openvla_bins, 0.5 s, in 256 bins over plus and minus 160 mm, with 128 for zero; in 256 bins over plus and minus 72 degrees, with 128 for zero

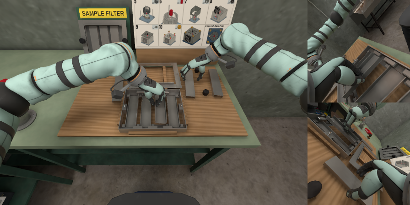R 169 -109 561, 0 61 79, -99 -8 7, 49, tips 13 9 104, 18 70 105, 3 70 105. L 3 2 456, 1 59 81, -100 0 1, 0, tips 13 -37 105, 17 -46 106, 3 -46 105. Base. Head 0 40. Camera 424, 0 -61 -79

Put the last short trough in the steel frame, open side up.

129 135 136 128 128 129 155 128 128 128 128 128 128 128 128 128 128 138 139 132 129 129 0 127 129 128 128 128 128 128 128 128 128 128 128 128 128
